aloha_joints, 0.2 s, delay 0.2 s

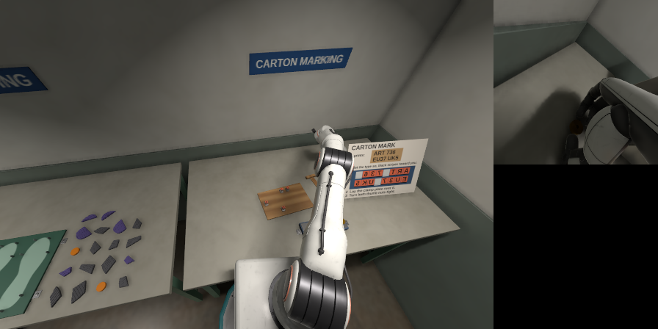R joints 24 73 46 -59 54 67, 778 -425 -1, 0 -2 -100, 21 -98 2, 23, tips 24 35 155, 24 97 156, 9 62 105, -14 57 94, -30 55 85. Torso joints 560. Base. Camera 22 151 826, 67 -3 -74, -5 -100 0
[0.412, 1.267, 0.797, -1.024, 0.950, 1.167, 0.17, 0.024, 0.035, 0.155, 0.024, 0.097, 0.156, 0.009, 0.062, 0.105, -0.014, 0.057, 0.094, -0.030, 0.055, 0.085, 0.560, 0.000, 0.000, 0.000]

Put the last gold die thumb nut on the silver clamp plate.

[0.411, 1.269, 0.800, -1.027, 0.947, 1.173, 0.17, 0.024, 0.036, 0.154, 0.023, 0.098, 0.156, 0.009, 0.062, 0.105, -0.014, 0.058, 0.093, -0.030, 0.055, 0.085, 0.560, 0.000, 0.000, 0.000]
